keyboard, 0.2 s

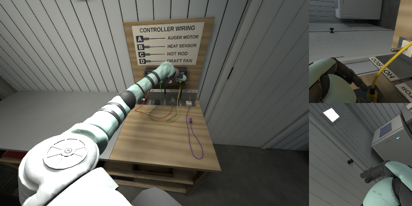R 496 93 31, 2 12 99, 97 25 -5, 81, tips 13 -10 103, 18 89 104, 3 90 105. L 166 375 648, 10 75 66, -99 0 16, 6, tips 12 -26 104, 15 -51 105, 5 -37 53. Base. Head 36 37. Camera 558, -3 65 76, 100 5 0

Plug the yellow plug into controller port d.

L> d1 r12 s30 z6 thumb 0 4 0 index 0 -6 0
